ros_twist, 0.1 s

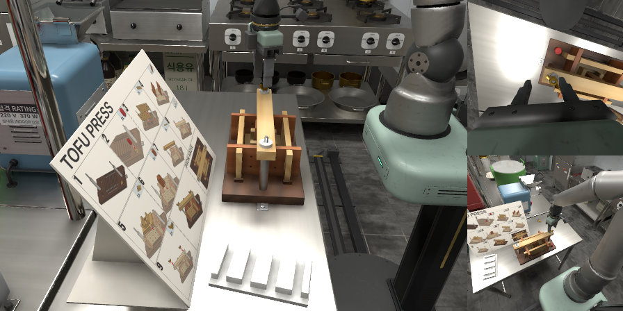R 416 -44 161, 0 -1 -100, -35 94 0, 56. Camera 443 861 522, 4 -83 -55, -100 -5 1

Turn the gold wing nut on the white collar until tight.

twist: {linear: {x: 0.064, y: -0.055, z: 0.001}, angular: {x: 0.03, y: -0.04, z: -0.35}}
gripper: {position: 0.056}
